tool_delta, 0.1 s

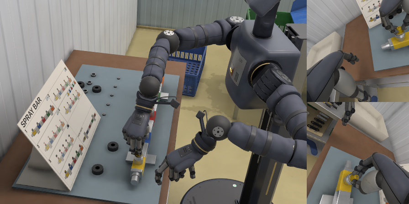R 2 942 1063, 0 100 0, -39 0 -92, 7, tips 15 35 124, 23 57 125, 6 57 125, -10 43 56, -22 42 51. L 120 910 906, 0 100 0, 98 0 22, 92, tips 15 7 124, 24 -100 125, 6 -100 125, -10 -40 66, -21 -39 60. Camera 1063, 3 57 82, 100 -5 0

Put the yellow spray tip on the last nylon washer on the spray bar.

R501501506500500500493t500510497i500495498m500495498r500499500l501500500 L500500500500500500499t500500500i500500500r500500500l500500500
